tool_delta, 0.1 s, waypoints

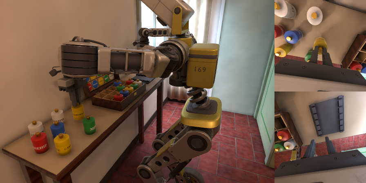R 44 293 1209, 0 100 0, 44 0 90, 34. L -275 328 679, 0 100 0, 44 0 90, 15. Base. Camera 436, -1 39 92, 100 3 0

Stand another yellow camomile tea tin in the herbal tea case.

R500500500500500501500 L493572483499501501485 B500500500
